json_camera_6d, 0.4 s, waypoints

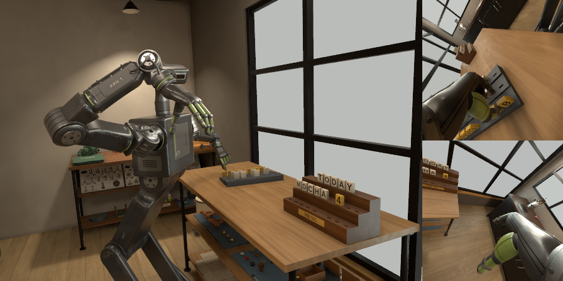R -59 -28 881, 6 99 15, 95 -1 -31, 96, tips 15 -12 123, 21 106 124, 4 106 125, -13 107 122, -28 104 102. L 86 180 2015, 30 95 12, -21 -6 98, 19, tips 15 -23 124, 15 -71 125, 7 -44 74, -10 -40 66, -21 -39 60. Base. Camera 566, -6 -99 -15
{"right": {"position": [-0.059, -0.028, 0.881], "rotation": [0.310, -0.158, 0.938, 0.949, -0.008, -0.315], "gripper": 0.096, "thumb": [0.015, -0.012, 0.123], "index": [0.021, 0.106, 0.124], "middle": [0.004, 0.106, 0.125], "ring": [-0.013, 0.107, 0.122], "little": [-0.028, 0.104, 0.102]}, "left": {"position": [0.086, 0.180, 2.015], "rotation": [-0.931, 0.318, -0.180, -0.209, -0.059, 0.976], "gripper": 0.019, "thumb": [0.015, -0.023, 0.124], "index": [0.015, -0.071, 0.125], "middle": [0.007, -0.044, 0.074], "ring": [-0.010, -0.040, 0.066], "little": [-0.021, -0.039, 0.060]}, "base": [0.000, 0.000, 0.000]}

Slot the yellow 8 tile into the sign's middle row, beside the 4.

{"right": {"position": [-0.059, -0.028, 0.881], "rotation": [0.310, -0.159, 0.937, 0.949, -0.007, -0.315], "gripper": 0.096, "thumb": [0.015, -0.012, 0.123], "index": [0.021, 0.106, 0.124], "middle": [0.004, 0.106, 0.125], "ring": [-0.013, 0.107, 0.122], "little": [-0.028, 0.104, 0.102]}, "left": {"position": [0.089, 0.206, 2.018], "rotation": [-0.929, 0.324, -0.178, -0.209, -0.063, 0.976], "gripper": 0.010, "thumb": [0.015, -0.030, 0.124], "index": [0.016, -0.061, 0.126], "middle": [0.007, -0.043, 0.073], "ring": [-0.010, -0.040, 0.065], "little": [-0.022, -0.039, 0.059]}, "base": [0.000, 0.000, 0.000]}
